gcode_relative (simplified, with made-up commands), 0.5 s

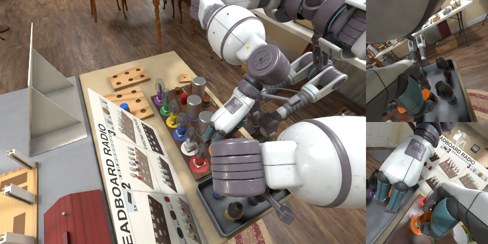R 701 362 86, 2 0 -100, 97 23 2, 27, tips 21 33 153, 30 81 155, 5 80 155. L 682 485 70, -1 1 -100, 87 49 0, 27, tips 21 -33 153, 30 -81 154, 6 -79 155. Camera 921 612 562, -21 -59 -78, -95 33 1

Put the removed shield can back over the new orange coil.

T1 G91 G1 X16.1 Y-18.7 Z62.3 A0.1 B0.0 C-3.4 S41.6
T1 M100 (thumb) -0.1 -3.9 0.1
T1 M100 (index) -0.1 6.2 0.1
T1 M100 (middle) 1.0 7.6 0.0
T2 G91 G1 X0.2 Y-0.9 Z19.6 A0.0 B0.1 C0.5 S62.8
T2 M100 (thumb) -0.2 15.4 0.1
T2 M100 (index) 0.1 -16.8 0.1
T2 M100 (middle) 0.2 -17.7 0.0
